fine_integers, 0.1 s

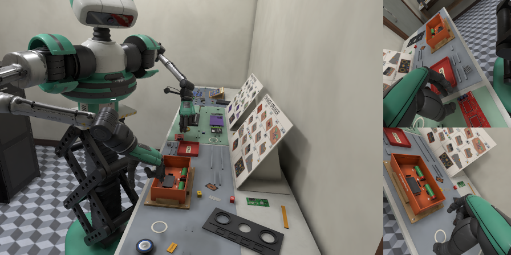R 474 -210 929, -1 1 -100, 47 88 1, 47, tips 15 5 124, 15 90 125, 6 43 74, -10 40 66, -21 39 60. L 219 301 864, -1 0 -100, -63 78 0, 18, tips 15 -30 124, 24 -63 125, 6 -64 126, -10 -40 66, -21 -39 59. Base. Camera 917 -659 1347, -52 77 -37, 82 58 5
47430,-21033,92876,-7527,-30427,-124,4687,1506,463,12448,1495,8959,12502,615,4341,7422,-966,4040,6636,-2110,3869,6003,21871,30094,86440,10473,-29564,-26,1790,1518,-3023,12442,2372,-6271,12483,629,-6354,12551,-993,-4014,6644,-2149,-3944,5921,0,0,0

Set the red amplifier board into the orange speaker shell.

47450,-21040,92874,-7529,-30426,-129,4724,1473,497,12446,1497,8976,12501,617,4328,7357,-969,4048,6641,-2088,3862,6002,21249,28953,84894,10356,-29676,-101,1865,1510,-2994,12448,2376,-6277,12482,628,-6371,12558,-981,-4010,6602,-2129,-3953,5917,2,-8,-2
